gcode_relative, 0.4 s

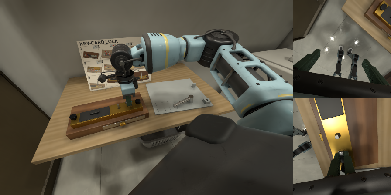R 514 -214 98, 1 1 -100, 93 -37 1, 11. L 403 154 284, 0 0 -100, 0 -100 0, 110. Base. Head -40 43. Camera 197 -54 449, 55 -47 -68, -65 -76 0

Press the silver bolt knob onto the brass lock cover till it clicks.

T1 G91 G1 X0.7 Y-0.1 Z-13.8 A0.0 B0.0 C0.0 S0.0
